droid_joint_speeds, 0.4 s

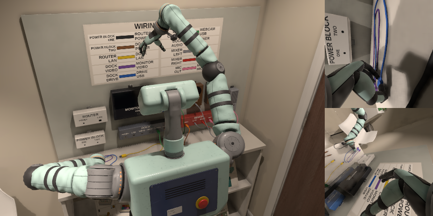R joints 141 42 -65 47 143 -120 0, 527 -82 620, 45 -30 -84, 27 94 -19, 81, tips 13 -10 103, 18 89 104, 3 90 105. L joints 59 64 -77 110 43 -98 91, 521 332 1, 8 61 -79, -100 8 -4, 8, tips 14 -25 90, 15 -54 91, 5 -36 62. Torso joints 206. Base. Camera -509 249 921, 82 -30 -48, -34 -94 1

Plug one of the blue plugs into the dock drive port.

[0.00, 0.00, 0.00, 0.00, 0.00, 0.00, 0.00, 0.00, 0.000, 0.000, 0.000, 0.000, 0.000, 0.000, 0.000, 0.000, 0.000, 0.00, 0.00, 0.00, 0.00, 0.00, 0.00, 0.00, 0.96, 0.000, -0.007, -0.005, 0.002, 0.011, -0.007, 0.000, 0.000, -0.004, 0.000, 0.000, 0.000, 0.000]
